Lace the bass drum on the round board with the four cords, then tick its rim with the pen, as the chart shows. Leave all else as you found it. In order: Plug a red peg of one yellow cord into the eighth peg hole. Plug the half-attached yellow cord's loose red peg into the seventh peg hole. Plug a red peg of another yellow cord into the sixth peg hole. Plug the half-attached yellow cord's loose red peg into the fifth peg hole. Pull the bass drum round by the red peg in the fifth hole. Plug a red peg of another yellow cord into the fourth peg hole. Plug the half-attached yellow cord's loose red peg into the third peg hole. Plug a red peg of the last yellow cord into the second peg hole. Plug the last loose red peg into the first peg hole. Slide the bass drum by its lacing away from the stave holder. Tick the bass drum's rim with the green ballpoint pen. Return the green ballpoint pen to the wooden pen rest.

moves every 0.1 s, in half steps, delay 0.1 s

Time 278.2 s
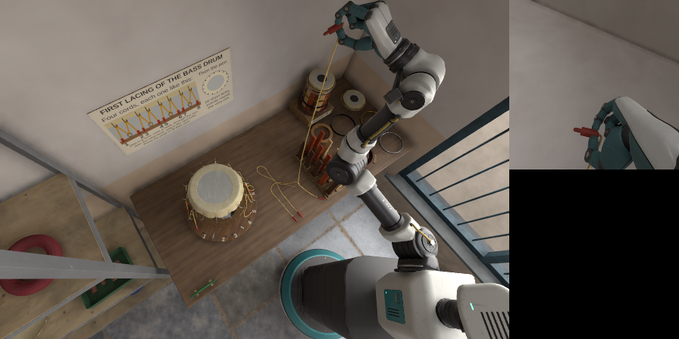C568 R546599378425535555471406520002t517534606i520557608m506545563r490543556l478542551e573677324

R503436497501502502500t501509496
R503436497i501491495
R502436495t502509495
R502436495
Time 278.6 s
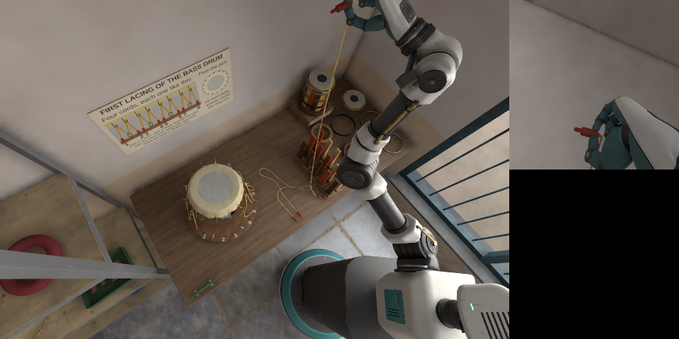C568 R546587378425535556472406521002t517534606i519557608m506545563r490543556l478542551e576663316

R502436495
R503436497
R502438495
R503448497
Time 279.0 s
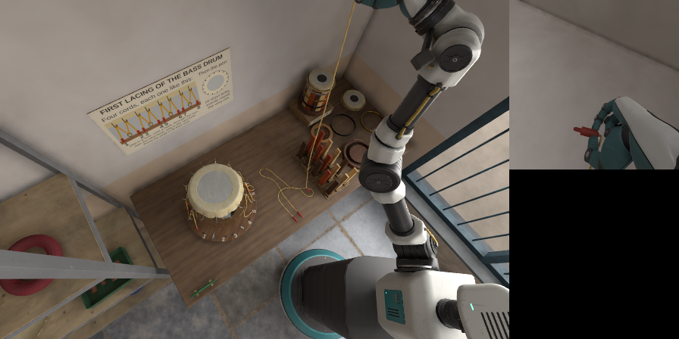C568 R546574378425535556472406521002t517534606i520557608m506545563r490543556l478542551e586648309

R504462494
R502478495
Rt501508496i500492496
Rt501505498i500495498
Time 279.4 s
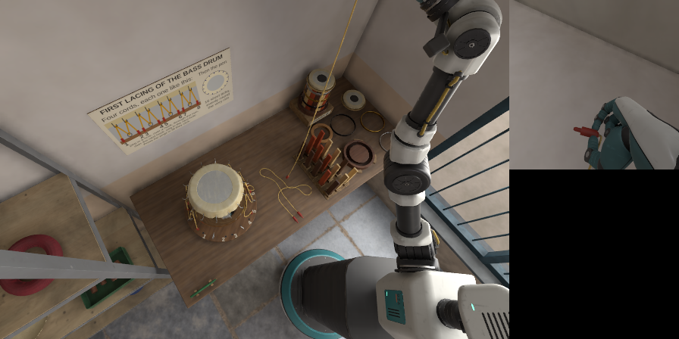C568 R546569378425535556472406521002t517534606i519557608m506545563r490543556l478542551e593643307

Rt501504498i500496498
hold
Rm500499501
hold
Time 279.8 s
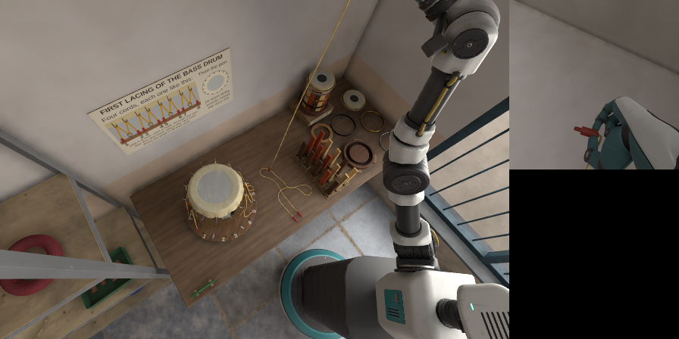C568 R546570378425534556472406520003t518534606i519558608m506545563r490543556l478542551e592643307

R505498496
hold
hold
hold
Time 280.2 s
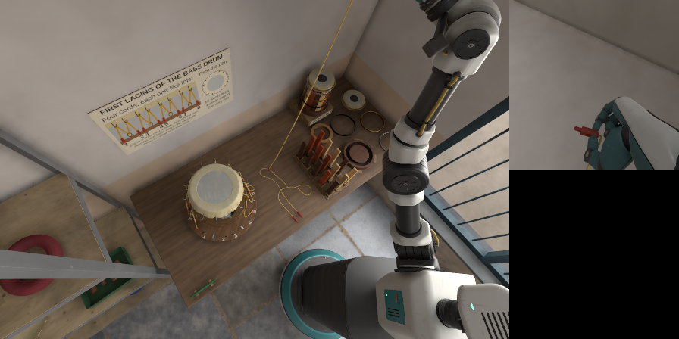C568 R546570378425534556472406520002t518534606i519558608m506544564r490543556l478542551e592643307

hold
hold
hold
hold
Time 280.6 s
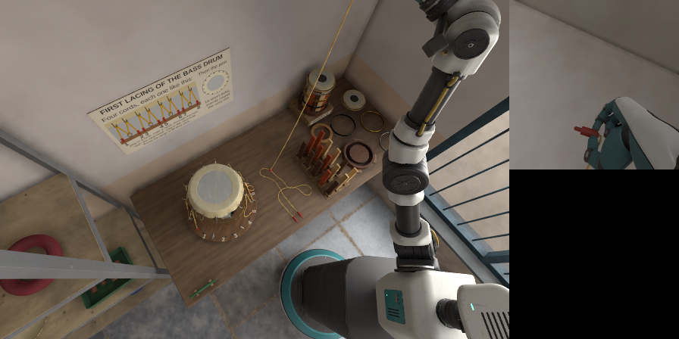C568 R546570378425534556472406520002t518534606i519558608m506544564r490543556l478542551e592643307

hold
hold
hold
hold
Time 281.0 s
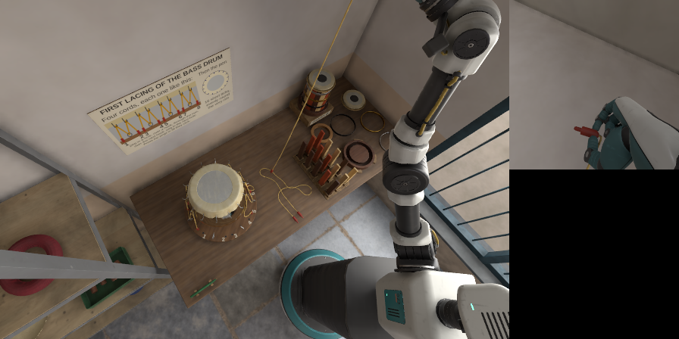C568 R546570378425534556472406520002t518534606i519558608m506544564r490543556l478542551e592643307

hold
hold
hold
hold
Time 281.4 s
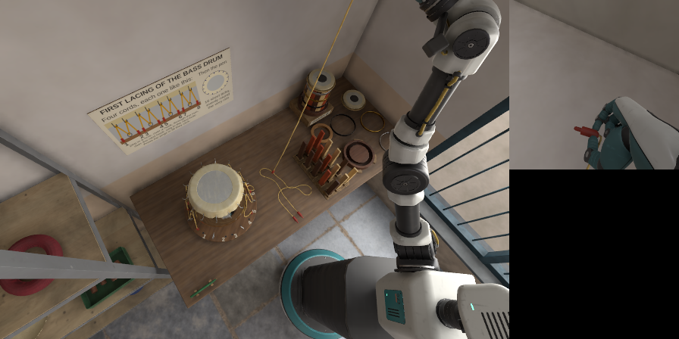C568 R546570378425534556472406520002t518534606i519558608m506544564r490543556l478542551e592643307

hold
hold
hold
hold
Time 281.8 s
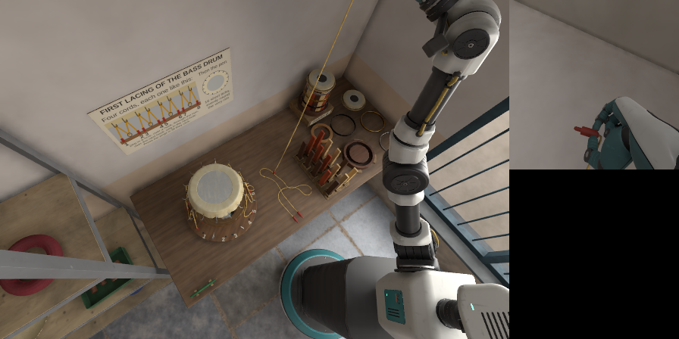C568 R546570378425534556472406520002t518534606i519558608m506544564r490543556l478542551e592643307

hold
hold
hold
hold
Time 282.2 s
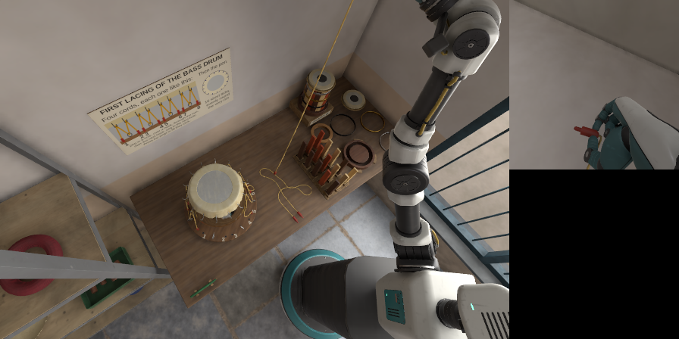C568 R546570378425534556472406520002t518534606i519558608m506544564r490543556l478542551e592643307

hold
hold
hold
hold
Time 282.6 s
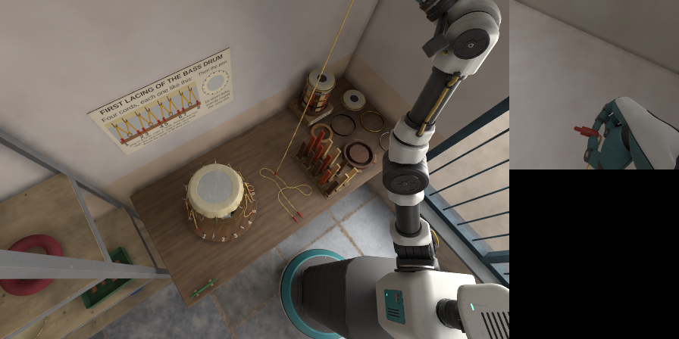C568 R546570378425534556472406520002t518534606i519558608m506544564r490543556l478542551e592643307

hold
hold
hold
hold
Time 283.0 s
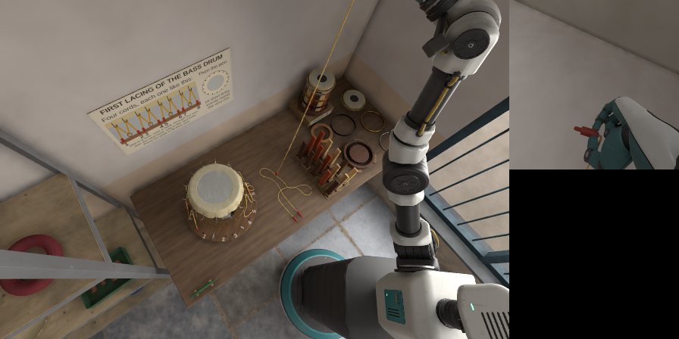C568 R546570378425534556472406520002t518534606i519558608m506544564r490543556l478542551e592643307

hold
hold
hold
hold
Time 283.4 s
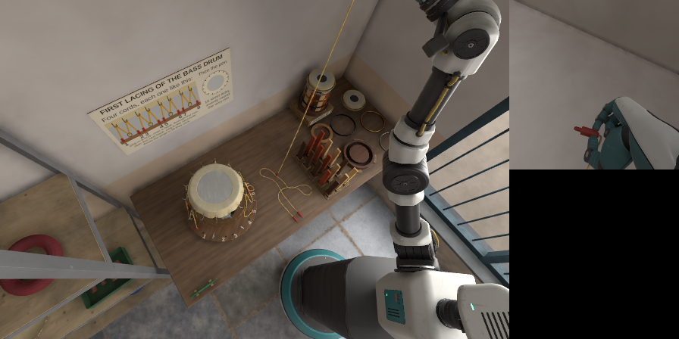C568 R546570378425534556472406520002t518534606i519558608m506544564r490543556l478542551e592643307

hold
hold
Rt500504498r500500501
hold
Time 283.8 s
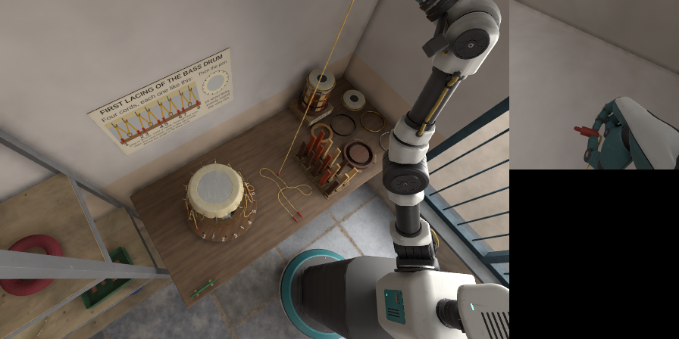C568 R546570378425534556472406520002t518534606i519558608m506544564r490543556l478542551e592643307

hold
hold
hold
hold
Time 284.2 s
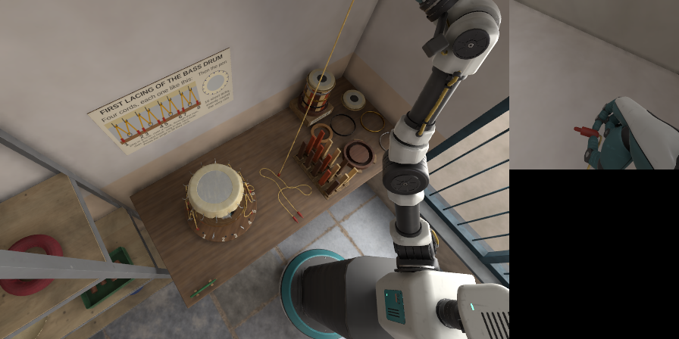C568 R546570378425534556472406520002t517534606i519558608m506544564r490543557l478542551e592643307

hold
hold
R499496483
R496498471502502499500
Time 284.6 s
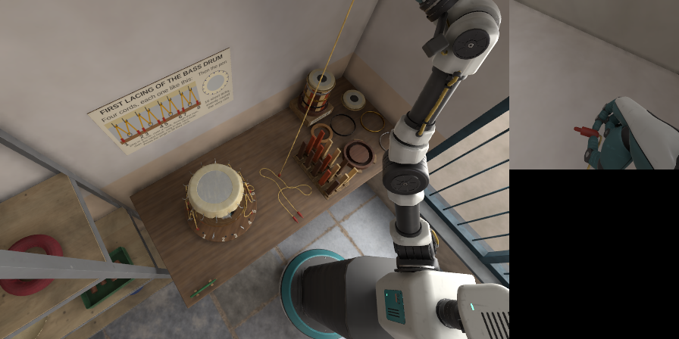C568 R546570377425534556472406521002t517534606i519558608m506544564r490543557l478542551e591643307

R493498453504502498500
R489500444506504498500
R488498438
R489500439504504498500i501494497
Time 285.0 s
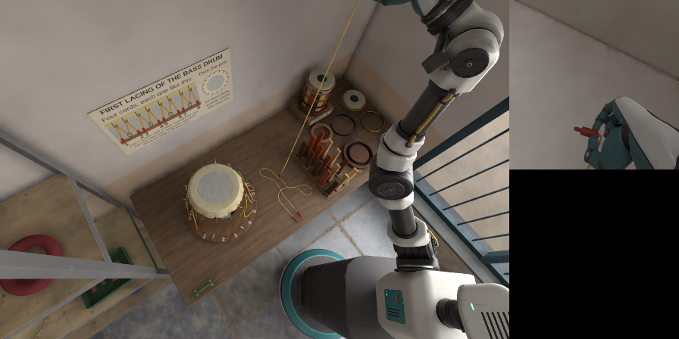C568 R545570367426533559472406518002t517534606i519558608m506544564r490543557l478542551e582648303

R491498439504504498500t500505498r500500499
R492498440505504496500t500504498i501495497
R493498438505504496500
R493498440506504498500
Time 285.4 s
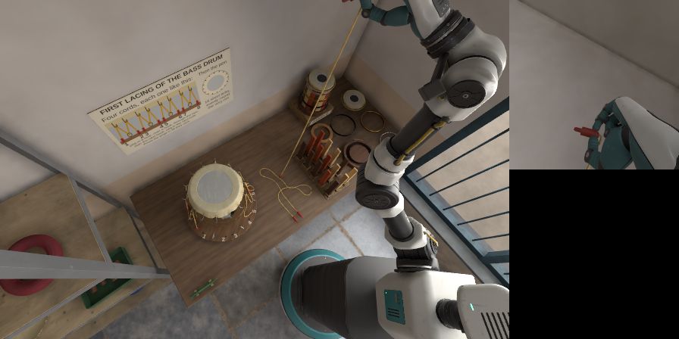C568 R543570356429533562471406516002t517534606i519558608m506544564r490543556l478542551e576650298

R491498439504504498500
R491498439504502498500
R491498439503504497500
R491498439506504498500
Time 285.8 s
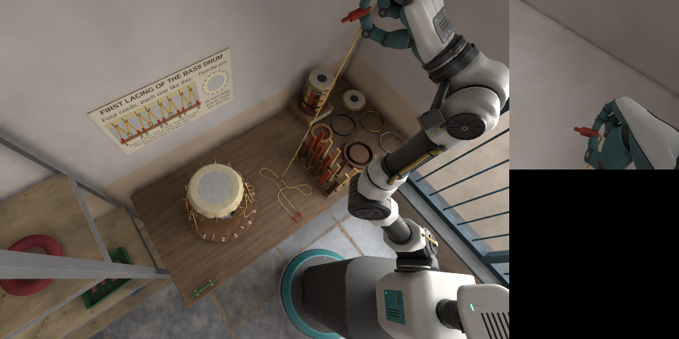C568 R541571344431532565470406514002t517534606i519558608m506544564r490543556l478542551e571652291

R491496439506504498500
R491498439
R491498439503504497500
R493498438504504498500
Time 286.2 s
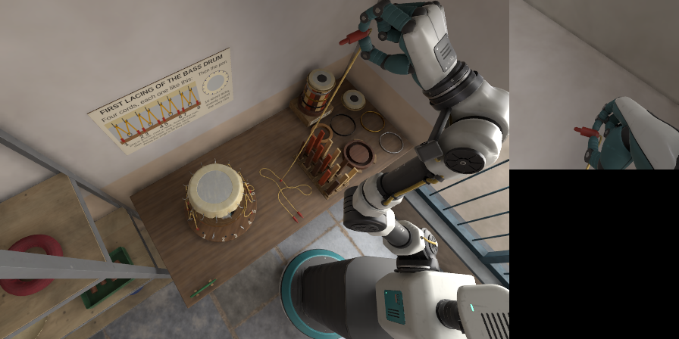C568 R538571332433531567469406512002t517534606i519558608m506544564r490543556l478542551e567653283

R493498440506504498500
R492500440506504498500
R492506447
R494514455504502498500
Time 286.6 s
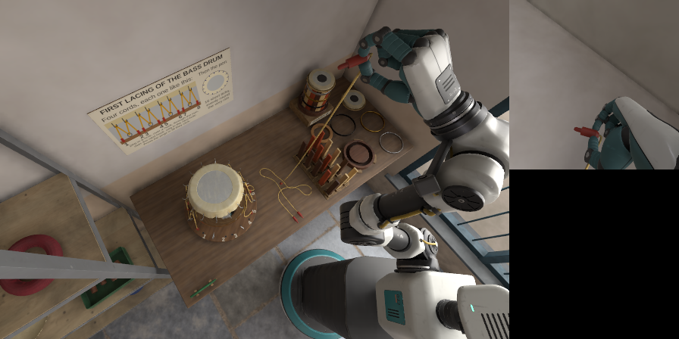C568 R537571321435530570468406510002t517534606i519558608m506544564r490543556l478542551e565655276

R500532474502502499500
R501550497
R507550527
R513538551t501505498i501494498
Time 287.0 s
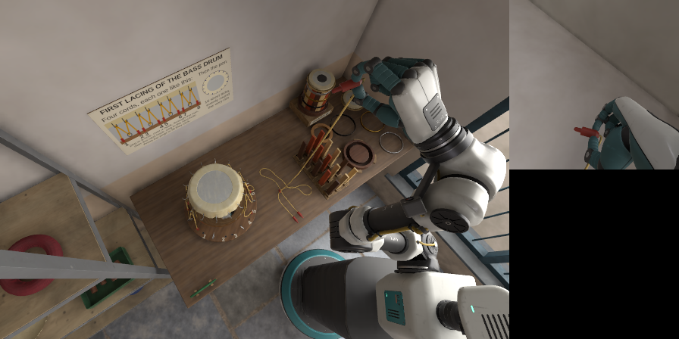C568 R536580320436529571468406509002t517534606i519558608m506544564r490543556l478542551e559663275

R522524571t501506497i501493497
R525514583t500504498i500495498m500501499
R527508588
R527508588t501505498
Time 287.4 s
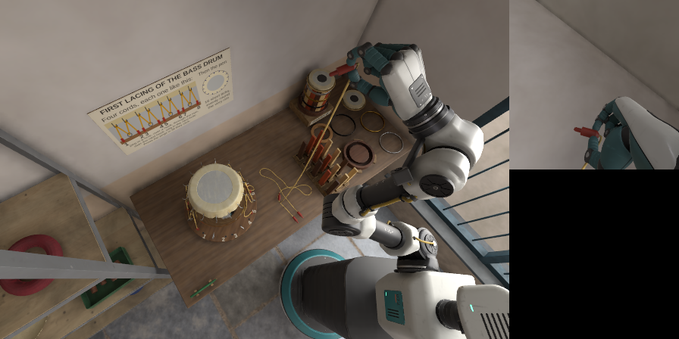C568 R540585337436529571468406510003t517534606i518557608m506545563r490543556l478542551e559666289

R525508587m500500501
R525508587
R525508587
R525508587
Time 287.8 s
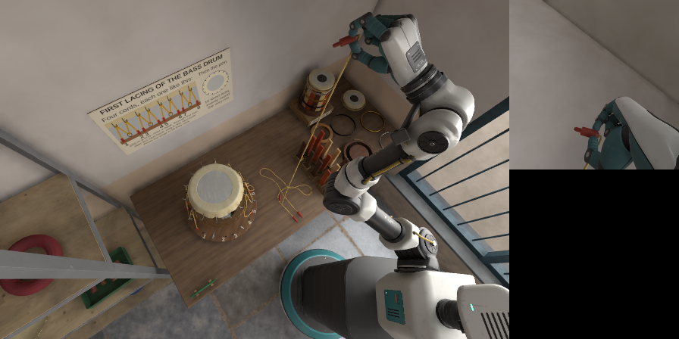C568 R545587356436529571467406510003t517534606i518557608m506545564r490543556l478542551e564668303

R526510589
R524512586
R521530574
R516550558
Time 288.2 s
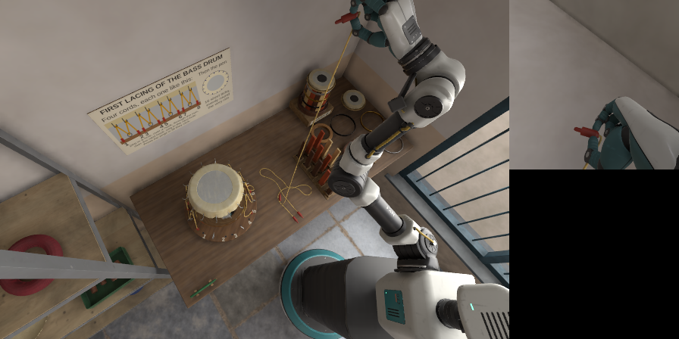C568 R549591374436529571468406510003t517534606i518557608m506545564r490543556l478542551e570671316

R511570545500502496500
R508576538500504491500
R505552522
hold
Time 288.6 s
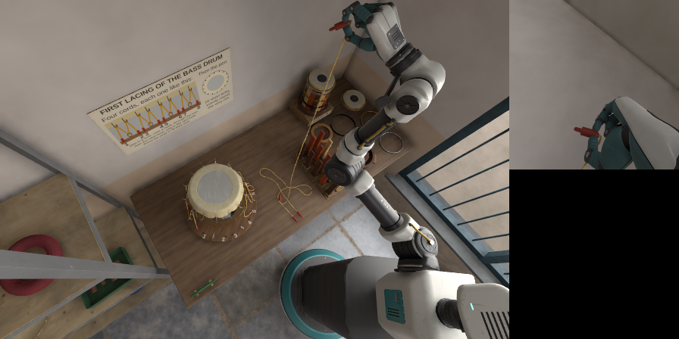C568 R551605383438531572464407510003t517534606i518557608m506545564r490543556l478542551e573686328

Ri501494497
Ri501495497
hold
hold
